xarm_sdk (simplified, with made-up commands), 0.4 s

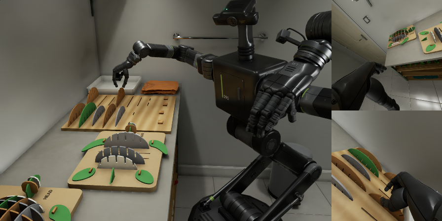R 441 -522 936, 8 -3 -100, 93 -37 9, 10, tips 15 29 125, 15 65 126, 7 43 74, -10 40 66, -21 39 60. L 376 471 1110, 0 0 -100, -100 0 0, 96, tips 15 12 123, 21 -106 124, 4 -106 125, -13 -107 122, -28 -104 102. Base. Camera 818 863 1362, -39 -84 -38, -90 43 -1
right.set_servo_cartesian([441.1, -522.4, 935.6, 175.0, -0.4, 68.5])
right.set_gripper_position(90)
right.move_thumb(14.9, 28.8, 124.8)
right.move_index(15.2, 64.7, 125.7)
right.move_middle(6.7, 43.2, 73.8)
right.move_ring(-10.1, 39.9, 66.0)
right.move_little(-21.5, 39.4, 59.8)
left.set_servo_cartesian([376.5, 471.0, 1110.0, 180.0, -0.1, -90.0])
left.set_gripper_position(850)
left.move_thumb(15.0, 12.0, 123.1)
left.move_index(21.1, -105.6, 124.2)
left.move_middle(4.0, -106.2, 125.3)
left.move_ring(-12.6, -106.9, 121.5)
left.move_little(-28.2, -104.4, 102.2)
base.move(0.0, 0.0, 0.0)

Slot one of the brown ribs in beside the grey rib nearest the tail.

right.set_servo_cartesian([418.1, -601.8, 923.8, 174.8, -0.2, 55.6])
right.set_gripper_position(89)
right.move_thumb(14.8, 28.9, 124.8)
right.move_index(14.8, 64.4, 124.9)
right.move_middle(6.6, 43.3, 73.9)
right.move_ring(-10.2, 40.0, 65.3)
right.move_little(-21.2, 39.4, 60.0)
left.set_servo_cartesian([376.3, 470.7, 1109.9, 180.0, -0.1, -90.0])
base.move(0.1, 0.1, 0.0)
